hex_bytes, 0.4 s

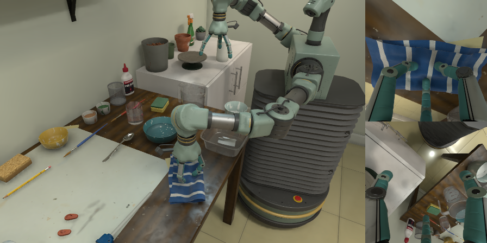R 164 436 1241, 0 100 0, -29 0 -96, 142, tips 0 -82 147, 71 41 147, -71 41 147. L 7 663 642, 0 100 0, -60 0 80, 39, tips 0 28 147, 24 -14 146, -23 -13 146. Camera 679, -1 57 82, 100 1 0

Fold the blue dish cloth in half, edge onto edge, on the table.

8007FF8008008008000008008008008008008008008008007A47838037EE808499B748007F57F38008008007F17FA800
